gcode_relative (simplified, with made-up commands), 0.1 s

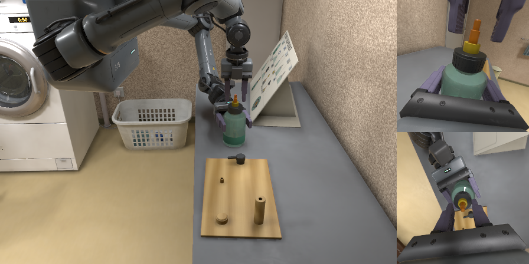R 415 77 974, 0 0 -100, 99 11 0, 42. L 423 58 881, 39 -92 -7, -92 -39 0, 79. Base. Camera 486 -965 1454, -16 85 -51, 98 17 -2

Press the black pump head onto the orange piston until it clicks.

T1 G91 G1 X1.4 Y-7.1 Z9.6 A0.1 B0.0 C-4.3 S41.7
T2 G91 G1 X0.0 Y0.0 Z0.0 A0.0 B0.0 C0.0 S69.3
